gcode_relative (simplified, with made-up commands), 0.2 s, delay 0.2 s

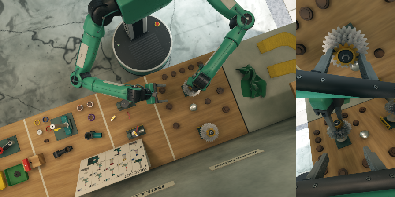R 575 -143 205, 30 75 -59, 93 -38 0, 77. L 619 40 137, 0 0 -100, 76 65 0, 57. Base. Camera 652 -293 1457, -8 4 -100, 48 88 0

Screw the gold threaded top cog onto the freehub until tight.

T2 G91 G1 X0.0 Y0.0 Z0.0 A0.0 B0.0 C0.0 S68.8
